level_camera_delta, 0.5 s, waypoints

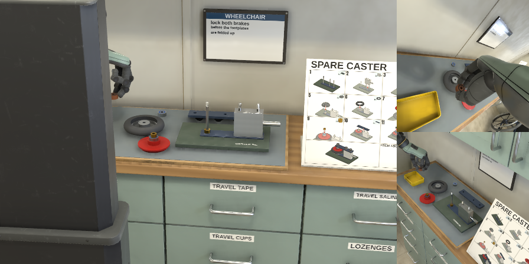R -250 727 1774, 3 100 3, 78 -4 63, 19, tips 19 35 148, 31 73 150, 8 74 150, -14 52 67. Base. Camera 1788, 0 43 90, 100 0 0

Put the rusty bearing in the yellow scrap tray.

R406557502499530500485t500510498i500496499m501495498r500500500 B500500500
